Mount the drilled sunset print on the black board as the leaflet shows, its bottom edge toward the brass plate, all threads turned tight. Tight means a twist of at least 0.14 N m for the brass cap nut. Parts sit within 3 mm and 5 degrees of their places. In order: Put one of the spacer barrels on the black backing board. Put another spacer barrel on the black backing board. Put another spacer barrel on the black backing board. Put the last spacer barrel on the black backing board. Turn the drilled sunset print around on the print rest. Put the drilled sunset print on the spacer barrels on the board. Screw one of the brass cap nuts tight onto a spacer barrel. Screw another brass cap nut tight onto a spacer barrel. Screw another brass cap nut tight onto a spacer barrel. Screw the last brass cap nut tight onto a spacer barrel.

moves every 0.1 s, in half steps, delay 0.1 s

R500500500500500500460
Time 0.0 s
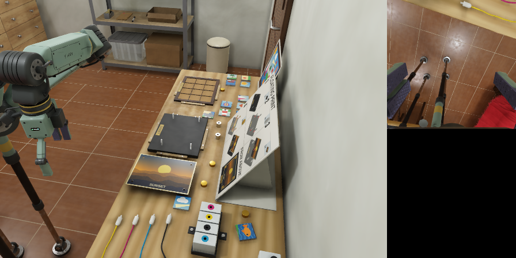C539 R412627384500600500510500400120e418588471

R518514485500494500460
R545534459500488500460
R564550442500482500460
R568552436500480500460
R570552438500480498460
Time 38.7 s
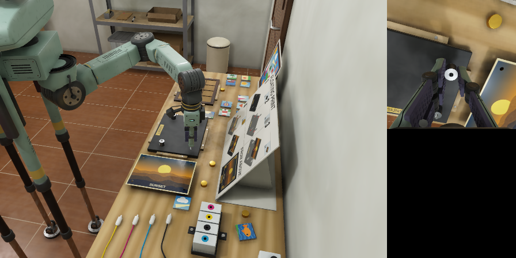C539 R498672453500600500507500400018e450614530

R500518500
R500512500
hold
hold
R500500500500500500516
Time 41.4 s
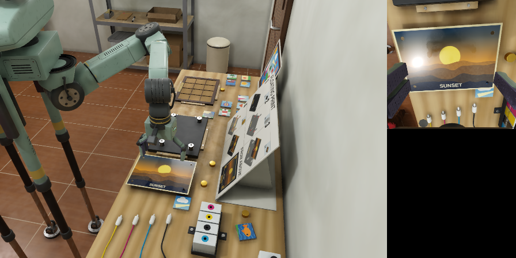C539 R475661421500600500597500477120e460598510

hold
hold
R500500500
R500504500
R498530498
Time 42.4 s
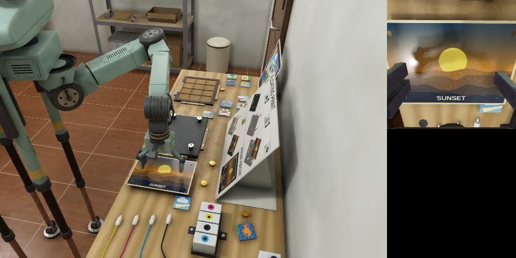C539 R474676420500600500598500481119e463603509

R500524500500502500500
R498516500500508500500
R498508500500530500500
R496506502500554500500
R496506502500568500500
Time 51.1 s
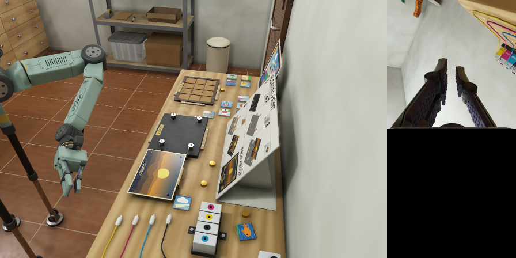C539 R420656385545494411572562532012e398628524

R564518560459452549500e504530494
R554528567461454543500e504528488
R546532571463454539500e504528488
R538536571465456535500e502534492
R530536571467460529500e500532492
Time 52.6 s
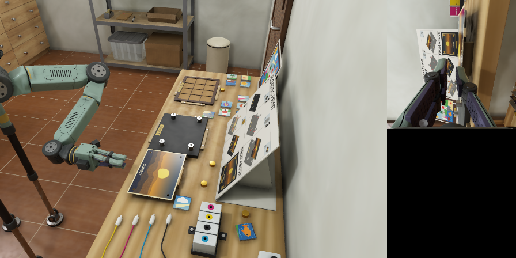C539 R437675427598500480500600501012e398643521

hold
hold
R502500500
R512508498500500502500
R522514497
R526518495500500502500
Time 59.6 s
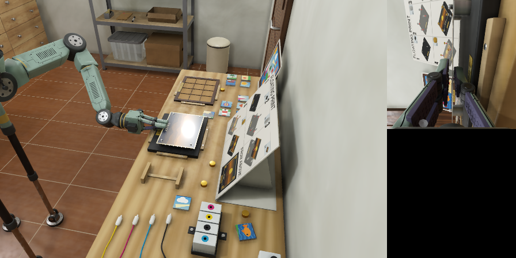C539 R469677481598500481500600500008e367626554

hold
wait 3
R486500502
R472498505e486490508
R464492507502500504500
R468484507502500508500
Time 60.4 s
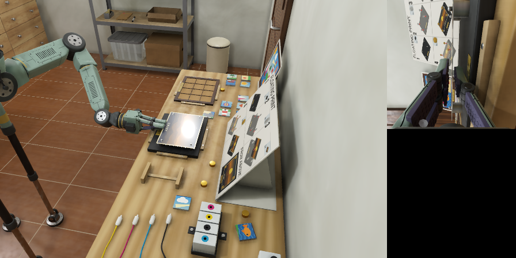C539 R466677482598500481500600500008e365625555

R480488503e463506519
R492496502500500504500e451554527
Re445584525
Re446592517
Re446592511
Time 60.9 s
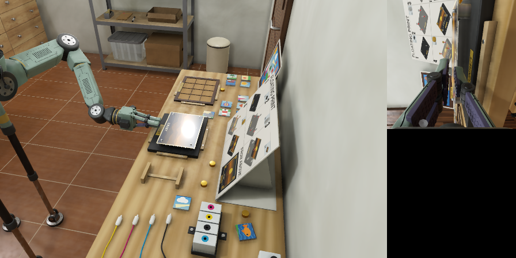C539 R462675482598505481495600501008e353635561

Re450588503
R500500502e450588497
Re452586491
Re456586483
Re461580479
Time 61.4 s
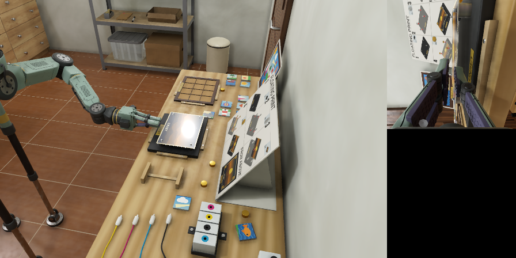C539 R462675483598505481495600501008e340658559

Re463578473
Re467574469
Re469572467
R496496502500500502536e477550473
R484484504504500514500e496478514
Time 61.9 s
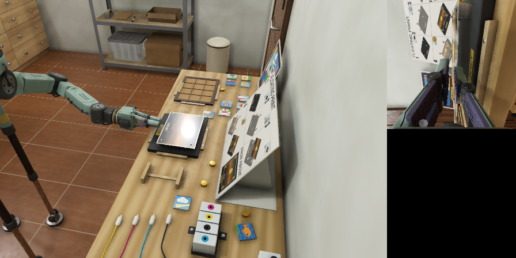C539 R462675483598505481495600501008e332675552

R468476507505500530500e517396550
R460478507509500544500e536332567
R458484507511500552500e543304555
R458486505511502554500e541288533
R458486505511500554500e538290507
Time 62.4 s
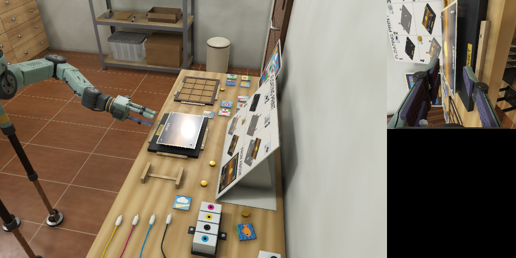C539 R454670484593533482468594506041e337647563

R458484507510500556500e528298485
R458484507510500556500e519320468
R458484509510500556500e515368464
R458482509511500554500e521430473
R458482507511500554500e530480485
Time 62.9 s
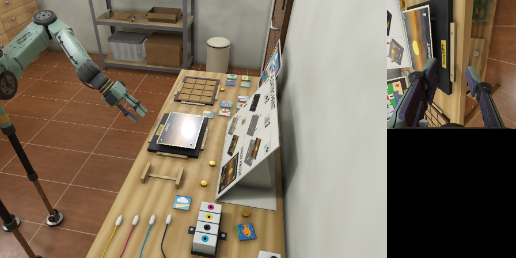C539 R443666486566574487427567514044e343601560

R456482507510500556500e544502487
R456484507511500554500e551494479
R458484507511500554500e555494477
R456482509510500556500e561502476
R462484507511500550500
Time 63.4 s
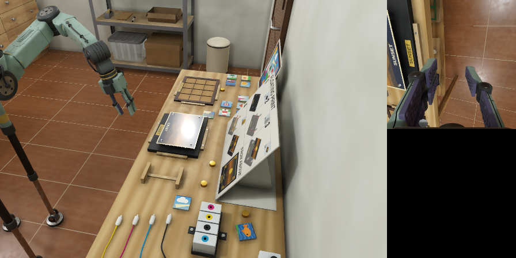C539 R431662488524597495405524519044e353598556

R476488505507500532500
R492496502
hold
hold
hold
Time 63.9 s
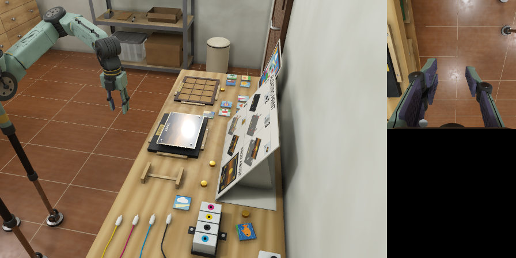C539 R425660489500600499402500520044e360598552

hold
B504499500
B512498500
B524496500
B536494500
B547492500
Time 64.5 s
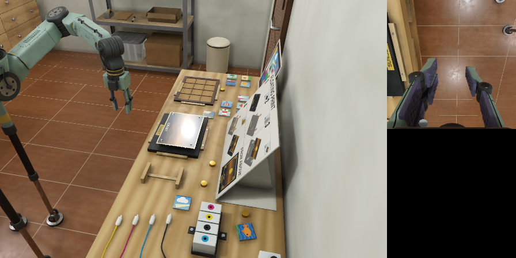C539 R432659489501600500402501520044e369597551

B556491499
B561490499
B566489500
B567489500
B566489500
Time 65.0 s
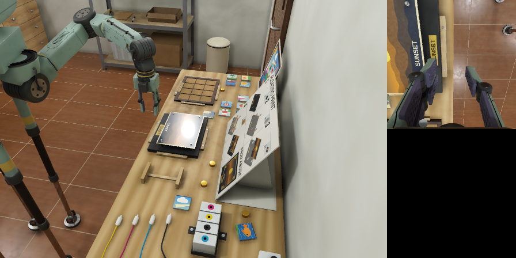C539 R460660487500600500402501520044e394597550

B561490499
B555491499
B547492500
B538494500
B526496500
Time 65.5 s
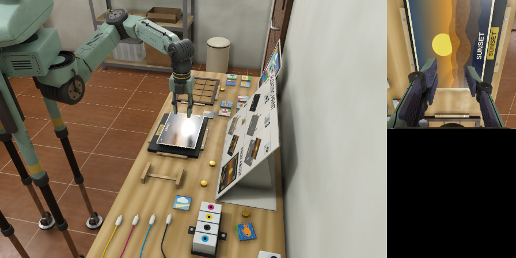C539 R491660484500600500402500520044e426597547

B514498500
hold
hold
hold
hold
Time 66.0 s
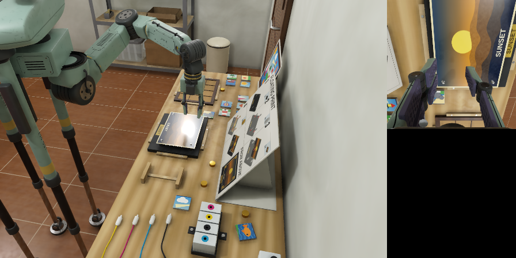C539 R499660484500600500402500520044e433597547

hold
hold
hold
R507502458500474500500e536518487
R512506416500446500500e567512466
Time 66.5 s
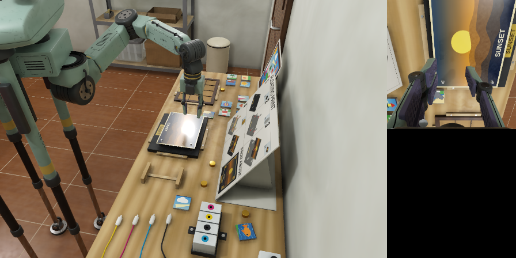C539 R499660484500600500402501518044e433597547

R517508392500434500500e577496450
R517506394500434500500e577504446
R514506398500436500500e573508444
R514508398498434500500e568494434
R515508396498434500500e564486426
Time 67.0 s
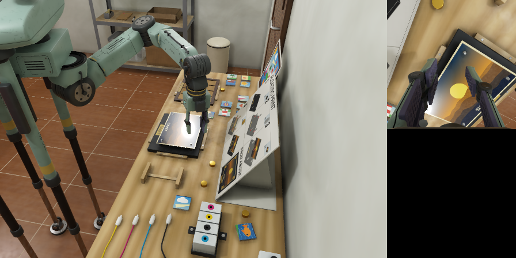C539 R503661457500600500408500461044e452600535

R515506396498434500500e566510428
R514506398500434500500e562514425
R517508396500434500500e554502417
R515506396500434498500e544490415
R514506400498436498500e538490415
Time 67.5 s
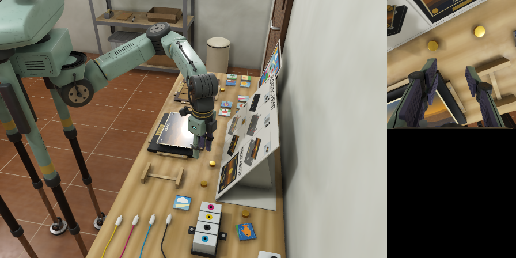C539 R507663429499600501446500416044e469599514

R512514414498444498500e530494425
R510520436498458498500e521502443
R507522464498476500500e513506468
R502520486e506508490
R500512500e502506502
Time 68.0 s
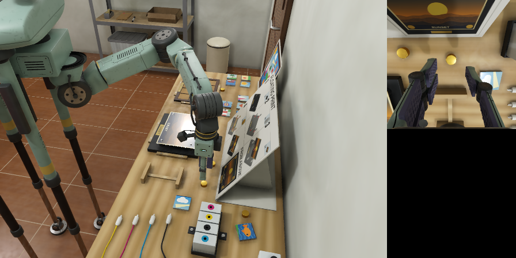C539 R509668412500600500481500402044e476599496

R500504502
hold
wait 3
R498502502
hold
hold
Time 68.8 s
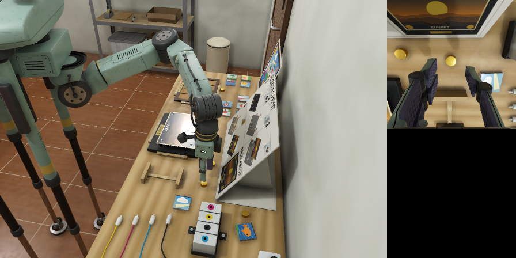C539 R509669412500600500481500402044e476599497

hold
R502522498500500500490
R502542498
R502554500
R502546500
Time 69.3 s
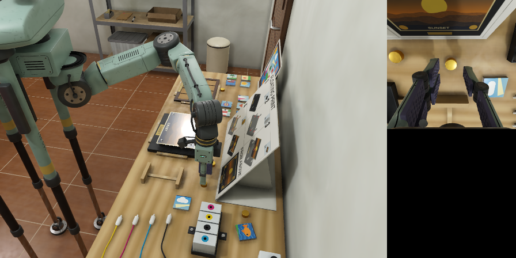C539 R509675412500600500481500402034e477602497

R500534500
R500520500500500498500
Re500496498
hold
hold
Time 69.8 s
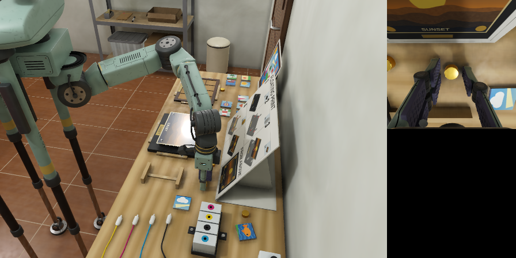C539 R509681413500600500481500402034e478606497

R500500500500500500478
hold
R500502500
hold
hold
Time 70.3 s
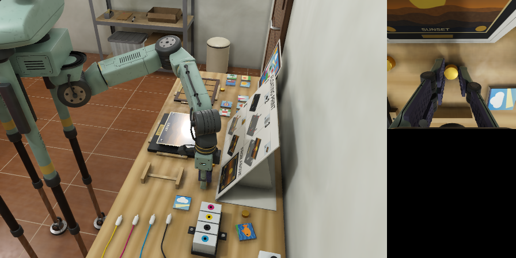C539 R509681413501600500481500402021e478605496

hold
hold
hold
R500456500
R498412502500498500500e486456502
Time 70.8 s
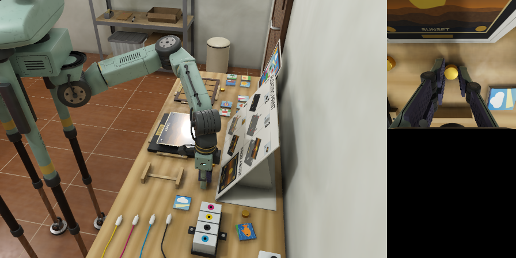C539 R509681413500600500481500402020e478605496

R488402512500488500500e482456512
R475420527500474500500e483480530
R459458551500452502500e479500557
R442482573500432502500e470510577
R430496584500420502500
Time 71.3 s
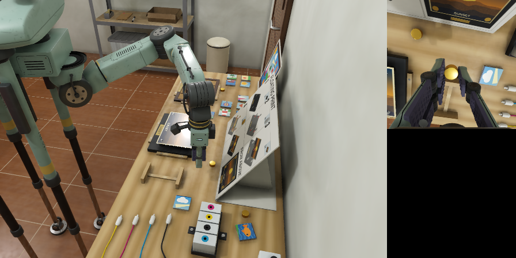C539 R501661422501600500513499401020e472599508

R426500588500418502500
R424502588502416502500e444504587
R426502586502418502500e438508585
R428502586500418502500e424492582
R430500582500420502500
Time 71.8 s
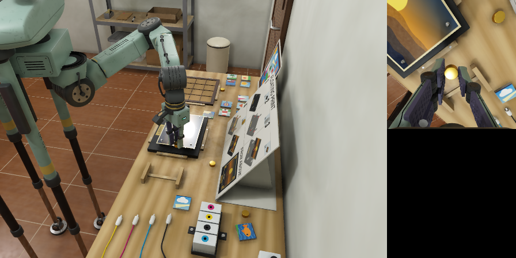C539 R484661443501600500572499430020e459599527

R436500572500430502500
R447502561500440502500
R463502543500458502500
R477500525500476502500
R490500512502488502500
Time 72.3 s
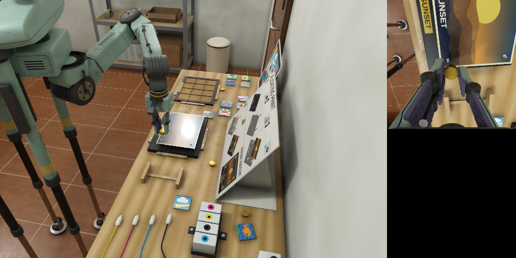C539 R470661458501600500597499477020e438595543

hold
hold
R500514500
R500528500
R500536498
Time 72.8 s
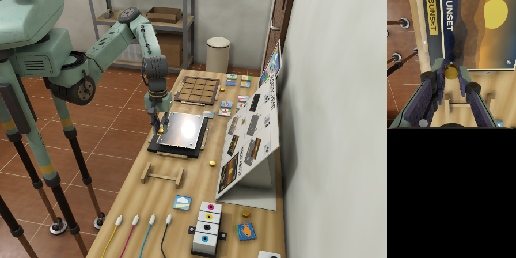C539 R470663459500600501598500479020e438594543

R500534498e506510502
R500526500e502506502
R500518500e502504502
R500512500e502504502
R500510500e502504502
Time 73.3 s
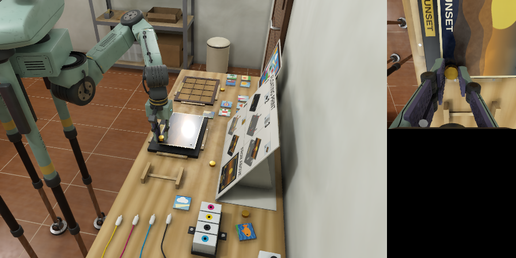C539 R470670459500600500598500479020e440597543

R500506500498500500500e498502502
hold
hold
hold
R502504500500550500500
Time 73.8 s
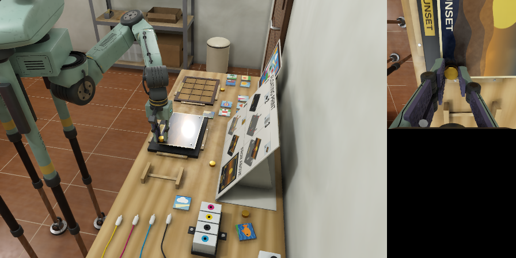C539 R470671459500600500598500479020e440597543

R502504500500600500500
R502504500500624500500e514548506
R502504500500624500500
R500504500500624500500e512542502
R500504500500626500500
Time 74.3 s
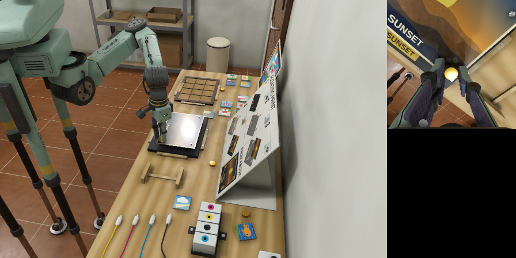C539 R470671459500600500544500410020e442606545

R500504500500624500500e510538502
R500504500500626500500
R500504500500626500500e508538502
R500504500500626500500
R500504500500624500500e508534498
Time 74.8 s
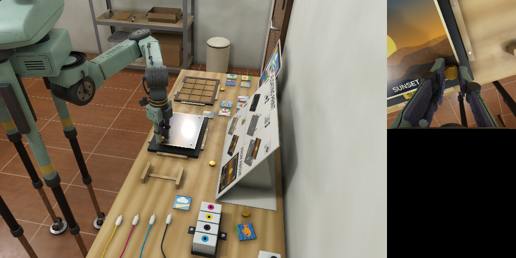C539 R470671458500600500439500421020e445616545

R500504500500626500500
R500504500500624500500e506534500
R500504500500626500500e502518502
R500504502500624500500e496490502
R500504502500624500500e496496504
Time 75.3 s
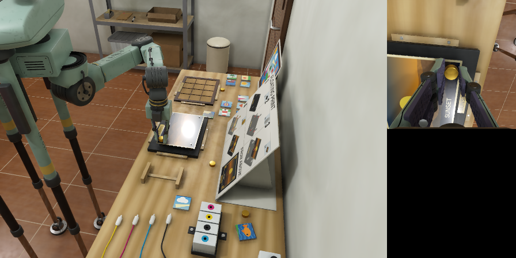C539 R470671458500600500402500521020e447623545

R500504502500626500500
R502504500500626500500e500506502
R502504500500626500500e496488504
R502504500500624500500
R502504502500626500500e502516498
